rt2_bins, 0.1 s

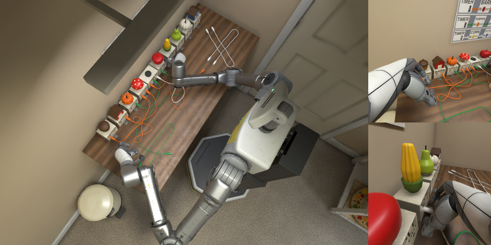R 678 -273 32, 51 -1 -86, -3 -100 0, 24, tips 15 22 122, 17 79 124, 7 47 80, -11 44 71. L 520 337 202, 0 -54 -84, -100 0 0, 5, tips 17 -36 122, 18 -66 124, 7 -47 80, -11 -44 72. Base. Camera 220 455 1513, 11 -27 -96, -84 -54 6

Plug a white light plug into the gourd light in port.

0 126 128 133 128 128 128 195 128 128 128 128 128 128 128 128 128 128 128 128 128 128 128 128 128 128 244 128 128 128 128 128 128 128 128 128 128 128 128 128 128 128
